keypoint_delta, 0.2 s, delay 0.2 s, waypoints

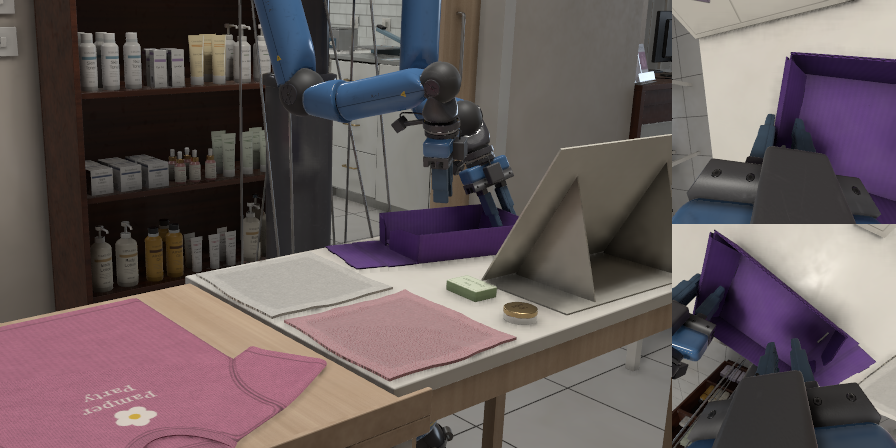R 215 370 1621, 10 97 20, -35 22 -91, 21. L 357 444 1723, 39 90 -20, -88 30 -37, 27. Base. Camera 1272, 0 26 97, 100 -2 0

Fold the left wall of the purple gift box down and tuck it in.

R527502501498498503510497508 L504505507498496491491502489 B500500500
